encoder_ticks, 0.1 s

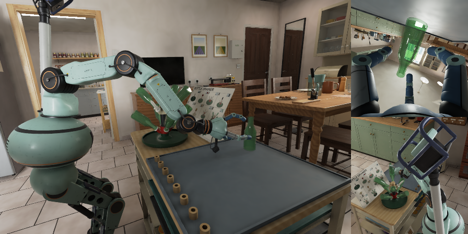R joints 53 71 66 -32 -47 -53, 529 -623 95, 84 -50 -22, 54 82 19, 85, tips 0 -51 147, 44 26 146, -44 25 147. Torso joints 232. Base. Camera -122 -1000 344, 59 77 -23, 78 -62 -6
2647,2855,2804,1688,1508,1447,85,0,-51,147,44,26,146,-44,25,147,232,0,0,2048

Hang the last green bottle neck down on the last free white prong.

2638,2884,2740,1682,1543,1465,85,0,-51,147,44,26,147,-44,25,146,232,0,0,2048
